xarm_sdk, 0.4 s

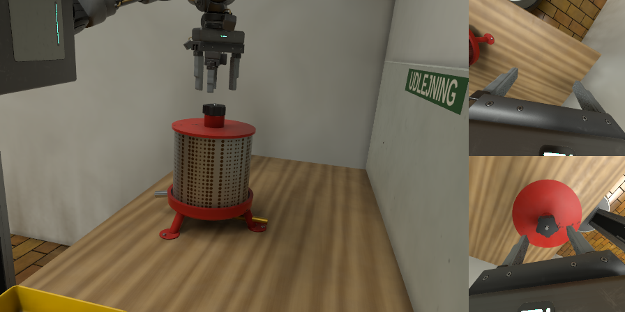R 538 -6 344, 0 0 -100, -85 -53 0, 76. L 495 395 296, 0 0 -100, 0 100 0, 110. Base. Camera 600 -858 426, -1 96 -28, 100 3 7
right.set_servo_cartesian([538.2, -5.9, 343.7, -179.8, -0.1, -58.3])
right.set_gripper_position(587)
left.set_servo_cartesian([494.8, 395.5, 296.0, -180.0, 0.0, -179.9])
left.set_gripper_position(850)
base.move(0.0, 0.0, 0.0)

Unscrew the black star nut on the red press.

right.set_servo_cartesian([540.8, -3.1, 343.5, -180.1, 0.2, -99.9])
left.set_servo_cartesian([494.7, 395.5, 295.8, -180.0, 0.0, -179.9])
